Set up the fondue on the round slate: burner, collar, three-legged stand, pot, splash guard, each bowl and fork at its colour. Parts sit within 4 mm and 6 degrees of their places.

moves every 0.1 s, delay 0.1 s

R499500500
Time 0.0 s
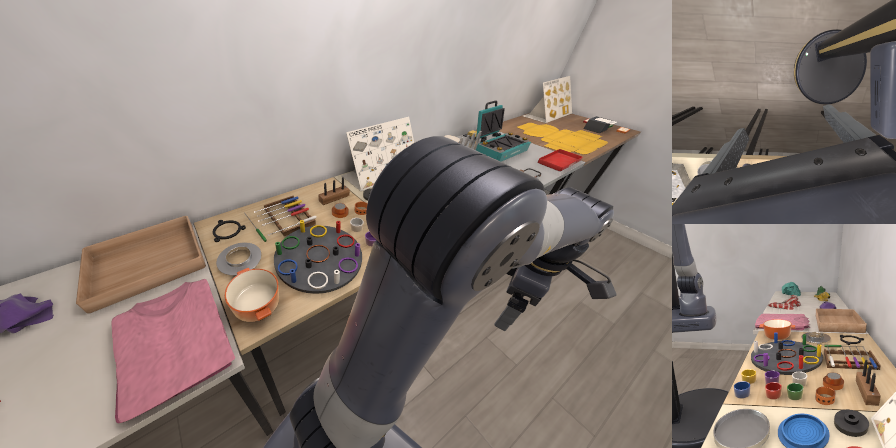C540 R589621328501600501437501423110e520532289 E449540

E510503
E534511
E567521
E599531
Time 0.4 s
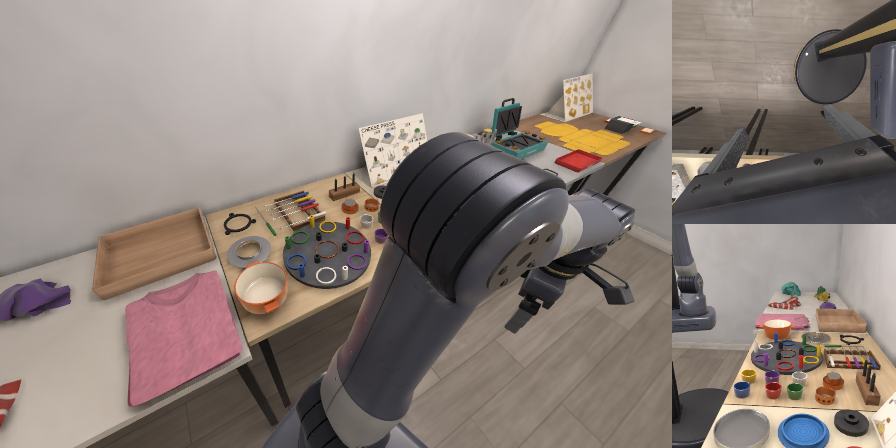C543 R600620317500600501428501430110e527531287 E455543

E619537
E623538
E609534
E579525
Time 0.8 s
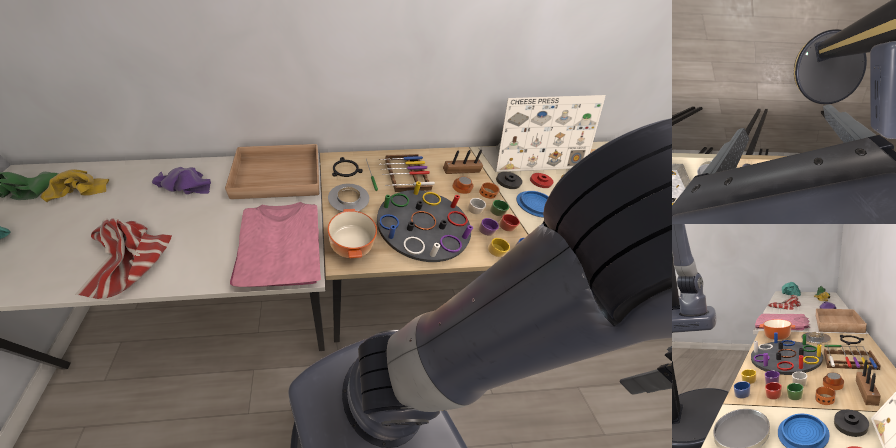C552 R631617254501600500402501479110e553527266 E487552

hold
hold
hold
hold
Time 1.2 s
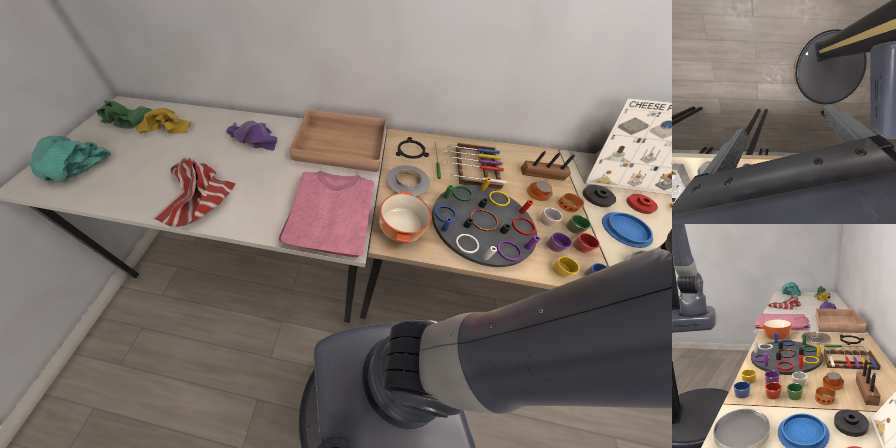C554 R632616240501600500401501489110e557527260 E493554

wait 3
B501498499
B504492495
B510483489
B515473483
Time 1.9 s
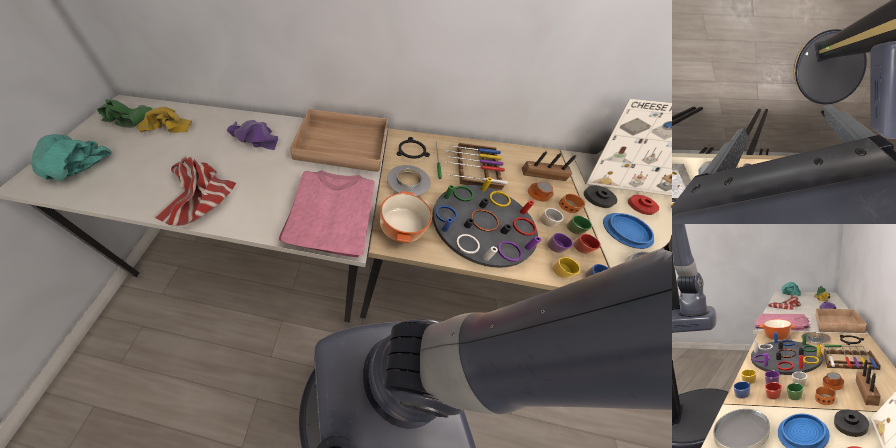C554 R633616240501600500401501489110e558527261 E493554

B520464478
B523457474
B526451470
B529446467
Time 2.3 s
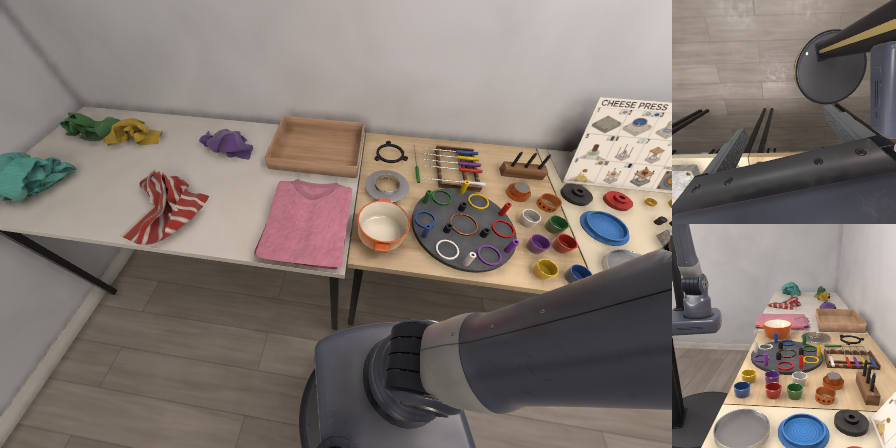C554 R633616240501600500401501489110e560527262 E493554

B531443465
B531441464
B531442464
B530443465
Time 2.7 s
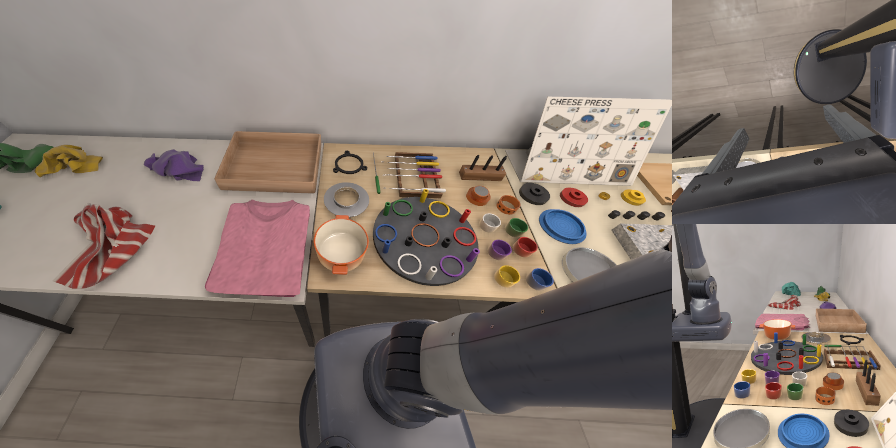C554 R633616240501600500401501489110e560527262 E493554

B529447467
B526451469
B522458474
B518467480
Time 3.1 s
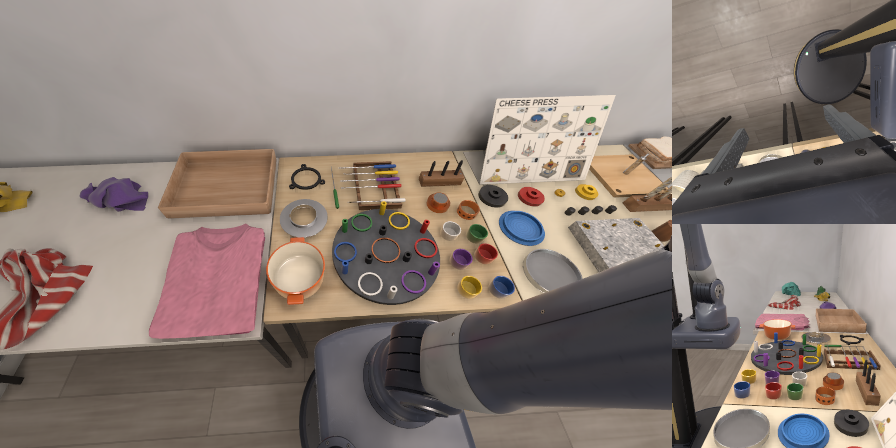C554 R632616240501600500401501489110e558527261 E493554

B514475485
B509484490
B504493495
hold
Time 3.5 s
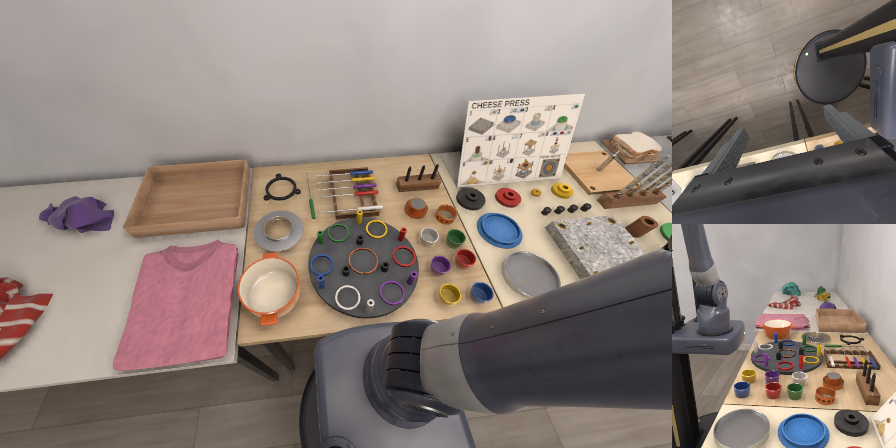C554 R632616240501600500401501489110e556527260 E493554

hold
hold
hold
R495503510500500500464
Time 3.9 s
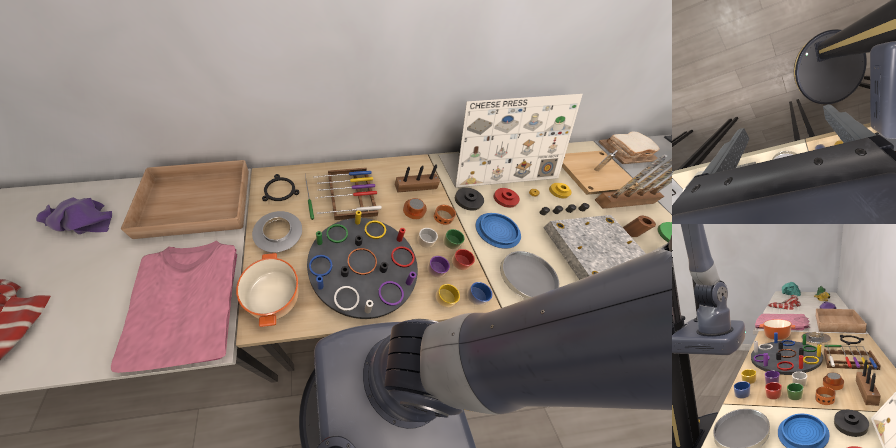C554 R632616240501600500401501489110e557527260 E493554

R490506520
R486509529499499500500
R484511535
R482513540
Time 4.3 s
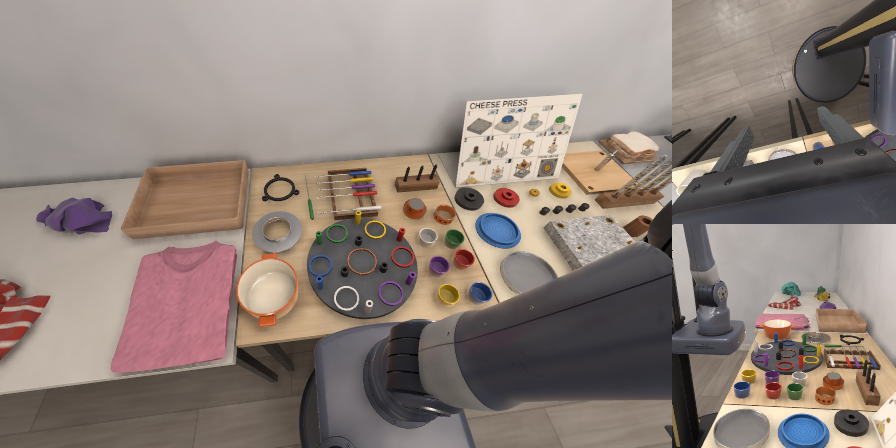C554 R628619249501600499401501488085e552526263 E493554

R480515544500499500500
R479516547499499500500
R478516548499499500500
R478517548500498500500
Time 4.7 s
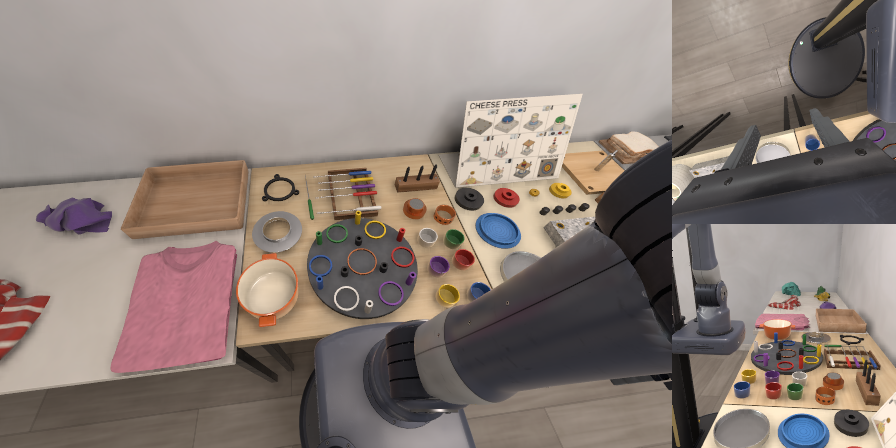C554 R619627271501600498401500487074e547525267 E493554

R479517549500498500500
R479517550
R479517549500499500500
R479518549500499500500
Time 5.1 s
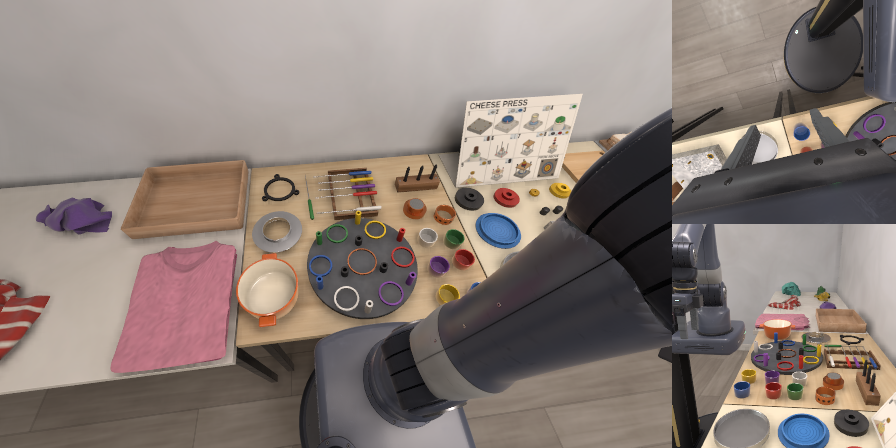C554 R611634290501600497401501485074e547525271 E493554

R481518548500499500500
R481519549499499500500
R481518549499499500500
R481519550500498500500
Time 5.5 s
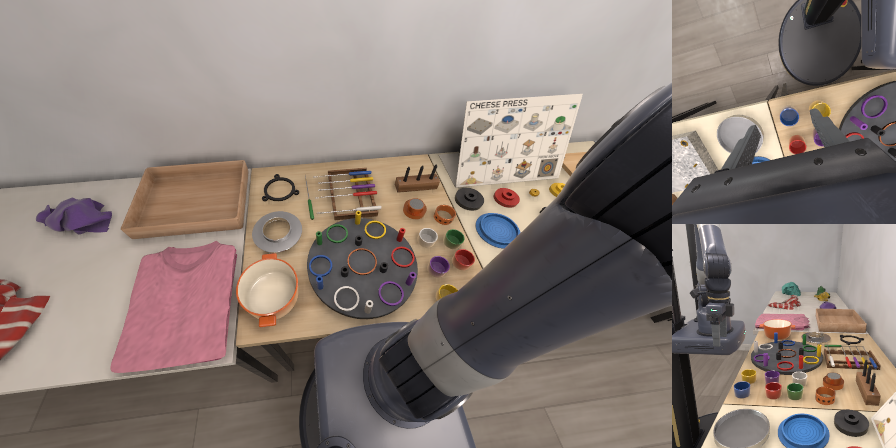C554 R601643314501600495401501483074e552527280 E493554

R482519548
R482519549500499500500
R482519550500499500500
R483520550500499500500
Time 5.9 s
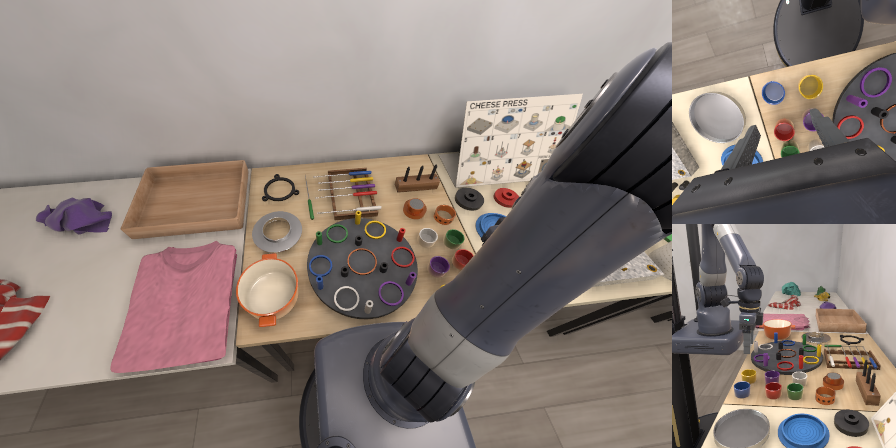C554 R594650332502600494402501481074e556531294 E493554

R484520549500499500500
R484520550500498500500
R484521550
R484521549500499501500
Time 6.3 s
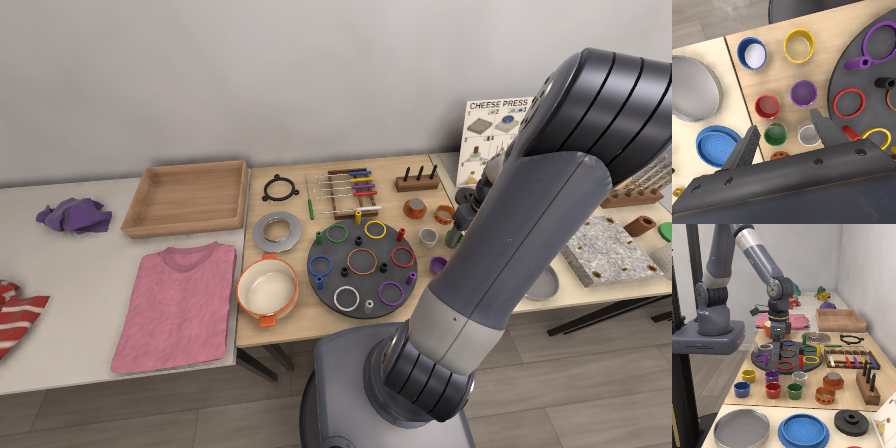C554 R587659354502600493402501479074e558539311 E493554

R485521548499499501500
R485521549
R485521548500499500500
R486520547
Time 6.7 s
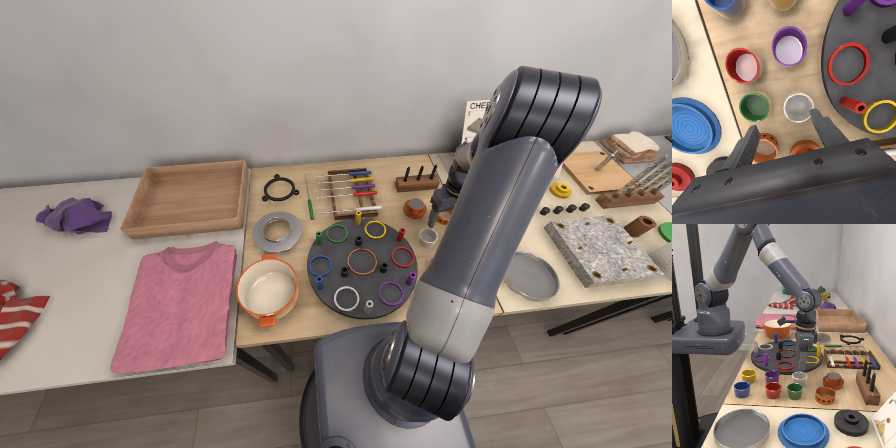C554 R581668375502600492402500478074e557551327 E493554

R486519545500499500500
R487517541500499500500
R489515535
R492512528501499500500
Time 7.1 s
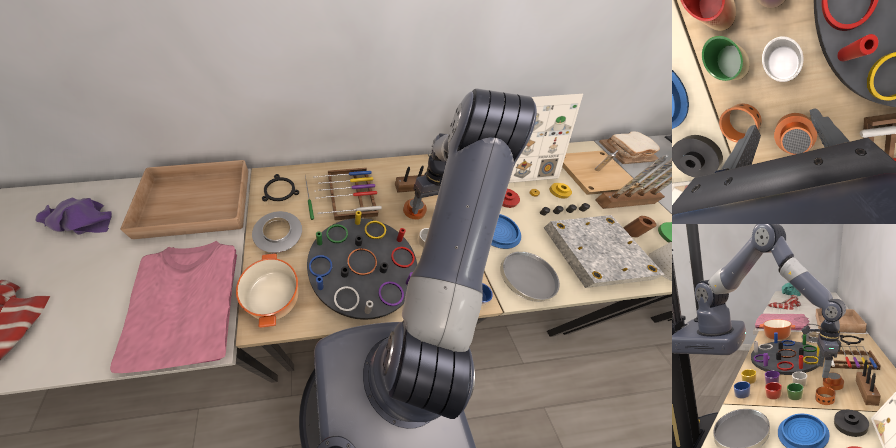C554 R575676394502600491403500477074e555565338 E493554

R494510521
R497505511
R499501503500500500500
hold
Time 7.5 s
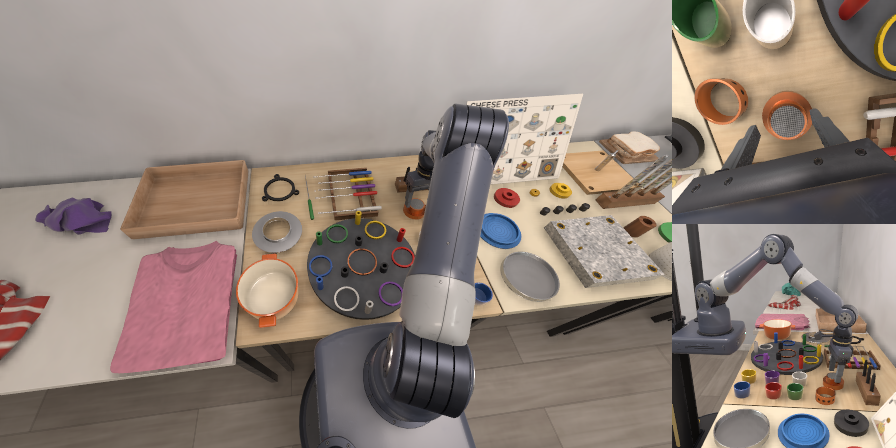C555 R573679401502600491403500476074e554570342 E493554

hold
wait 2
R500498498
hold
hold
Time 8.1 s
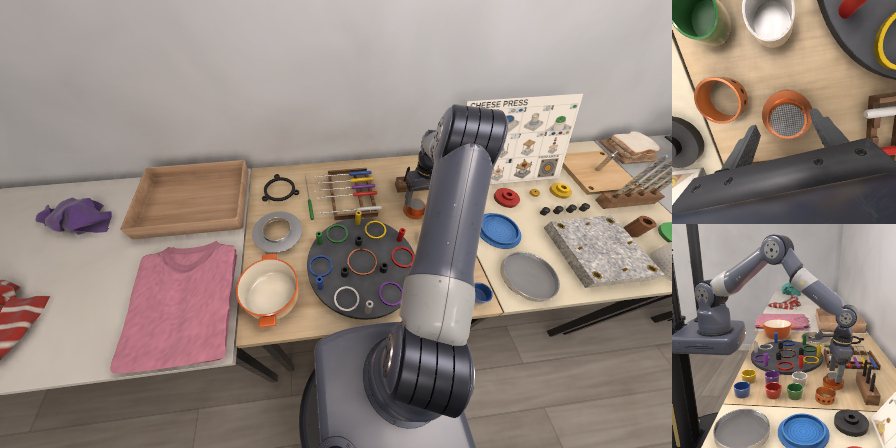C554 R573679401502600491403500476074e554570342 E493554

hold
R498501498
R496503497501500499500
R496504497
R499505498
